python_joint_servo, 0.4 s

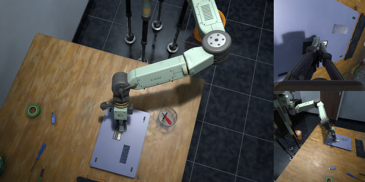R joints 15 105 103 94 111 70 6, 611 -547 58, 48 -30 -83, 70 -44 56, 0. Torso joints 584. Camera 737 -540 1067, -23 12 -97, 47 88 0
arm.servo_j([0.268, 1.825, 1.793, 1.635, 1.941, 1.225, 0.099])
arm.gripper.move(0.000)
torso.move(0.584)

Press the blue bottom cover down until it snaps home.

arm.servo_j([0.193, 1.907, 1.645, 1.763, 1.854, 1.352, 0.087])
arm.gripper.move(0.044)
torso.move(0.586)
